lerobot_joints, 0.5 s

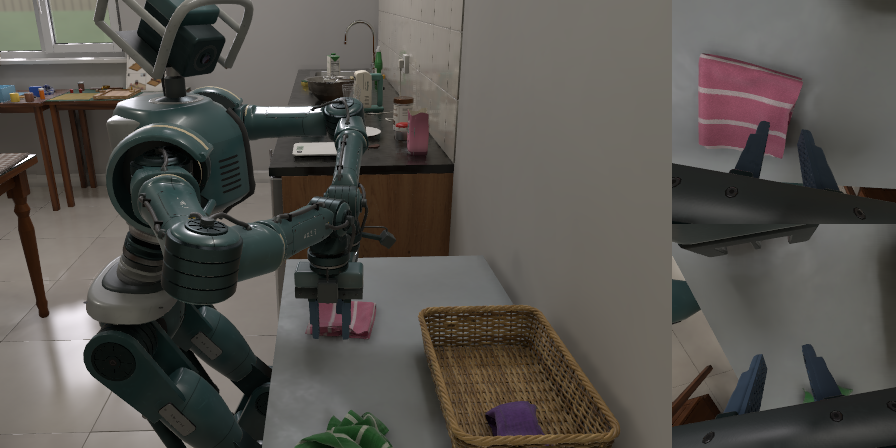R joints 88 71 -100 135 81 -82 -21, 315 -255 857, 1 1 -100, 100 -8 1, 40. L joints 95 -8 -108 91 95 -72 87, 340 -111 833, -1 2 -100, -17 -99 -2, 32. Torso joints 342. Base. Camera 318 -1151 1395, 1 93 -36, 100 -1 -1
{"right_j1.pos": 87.9, "right_j2.pos": 71.2, "right_j3.pos": -99.9, "right_j4.pos": 135.1, "right_j5.pos": 80.9, "right_j6.pos": -81.5, "right_j7.pos": -20.5, "right_grip.pos": 36, "left_j1.pos": 94.9, "left_j2.pos": -7.6, "left_j3.pos": -108.2, "left_j4.pos": 90.6, "left_j5.pos": 95.4, "left_j6.pos": -72.4, "left_j7.pos": 87.0, "left_grip.pos": 29, "t1.pos": 341.8, "forward.pos": 0.0, "left.pos": 0.0, "turn_left.pos": 0.0}

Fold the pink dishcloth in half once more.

{"right_j1.pos": 87.9, "right_j2.pos": 71.1, "right_j3.pos": -99.9, "right_j4.pos": 135.1, "right_j5.pos": 80.8, "right_j6.pos": -81.5, "right_j7.pos": -20.5, "right_grip.pos": 36, "left_j1.pos": 91.9, "left_j2.pos": -9.2, "left_j3.pos": -111.9, "left_j4.pos": 88.3, "left_j5.pos": 93.1, "left_j6.pos": -68.4, "left_j7.pos": 86.8, "left_grip.pos": 26, "t1.pos": 342.1, "forward.pos": 0.1, "left.pos": -0.1, "turn_left.pos": 0.0}
